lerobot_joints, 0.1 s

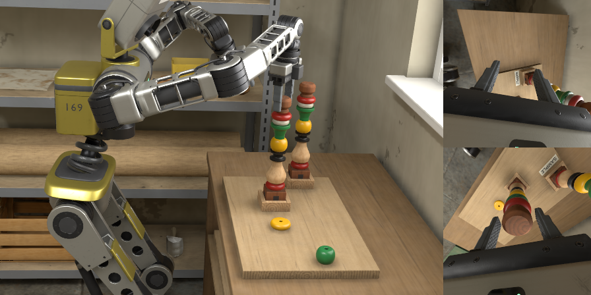R joints 109 9 -86 67 -75 104 -92, 484 -14 335, 0 0 -100, 46 89 0, 62. L joints 128 63 -104 134 -93 97 -32, 376 265 298, 41 24 -88, 91 -21 37, 60. Torso joints 367. Base. Camera 311 -1813 921, 1 93 -37, 100 1 5
{"right_j1.pos": 109.3, "right_j2.pos": 8.7, "right_j3.pos": -85.9, "right_j4.pos": 66.9, "right_j5.pos": -74.9, "right_j6.pos": 103.6, "right_j7.pos": -92.1, "right_grip.pos": 57, "left_j1.pos": 127.9, "left_j2.pos": 62.8, "left_j3.pos": -104.5, "left_j4.pos": 134.3, "left_j5.pos": -92.8, "left_j6.pos": 97.0, "left_j7.pos": -32.0, "left_grip.pos": 55, "t1.pos": 367.3, "forward.pos": 0.0, "left.pos": 0.0, "turn_left.pos": 0.0}

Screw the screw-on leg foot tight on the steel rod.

{"right_j1.pos": 109.3, "right_j2.pos": 8.7, "right_j3.pos": -85.9, "right_j4.pos": 66.9, "right_j5.pos": -74.9, "right_j6.pos": 103.6, "right_j7.pos": -92.1, "right_grip.pos": 20, "left_j1.pos": 127.9, "left_j2.pos": 62.8, "left_j3.pos": -104.5, "left_j4.pos": 134.3, "left_j5.pos": -92.8, "left_j6.pos": 97.0, "left_j7.pos": -32.0, "left_grip.pos": 55, "t1.pos": 367.3, "forward.pos": 0.0, "left.pos": 0.0, "turn_left.pos": 0.0}
